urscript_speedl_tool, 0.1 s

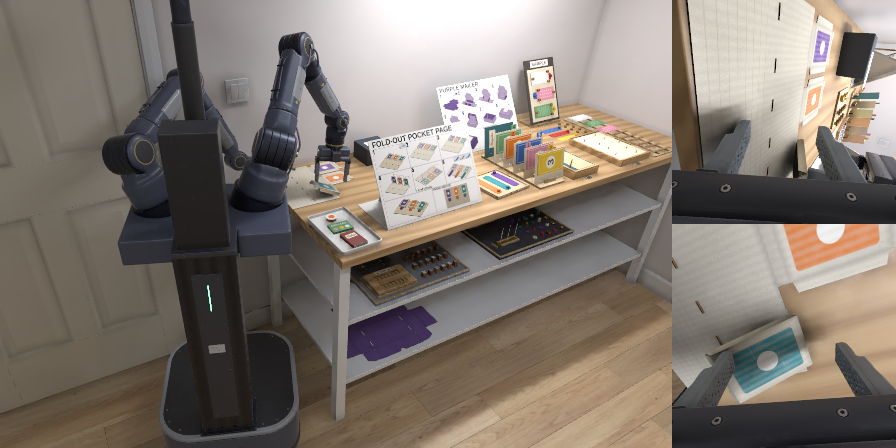R -2 889 1719, -8 99 -13, 97 11 23, 98. L -166 901 1751, 77 50 41, 44 -87 24, 64. Base. Camera 945, 1 53 84, 100 -2 0

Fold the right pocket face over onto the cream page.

speedl(in_tool([0.028, -0.029, 0.072, 0.13, 0.20, -0.68]), a=5) # right
rq_move(27) # right
speedl(in_tool([0.000, 0.000, 0.000, 0.00, 0.00, 0.00]), a=5) # left
rq_move(103) # left
set_base([0.000, 0.000, 0.00])
